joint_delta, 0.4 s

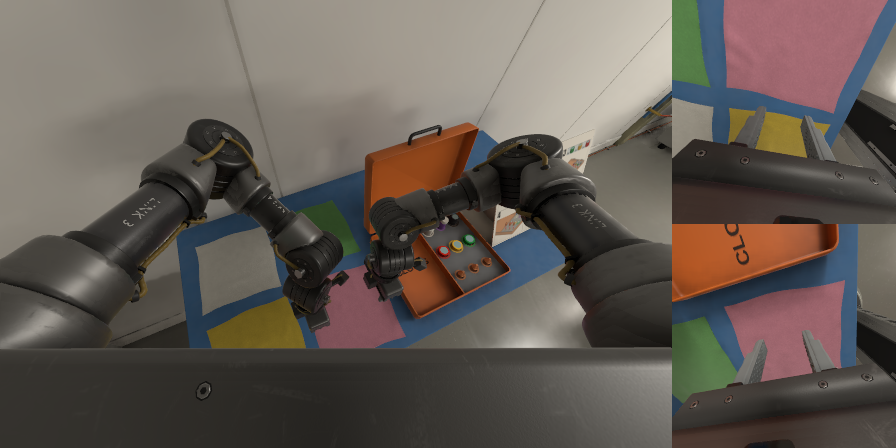R joints 74 14 -115 115 -69 -26 78, 345 -114 123, 0 0 -100, -93 -37 0, 50. L joints 78 -5 -128 119 -62 -27 -37, 276 55 121, 0 0 -100, -93 -38 0, 50. Torso joints 919. Base. Head 0 57. Camera 119 0 801, 54 0 -84, 0 -100 0

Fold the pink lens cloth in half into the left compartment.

R440519479418561465398500 L418516499398515467389500 B500500500
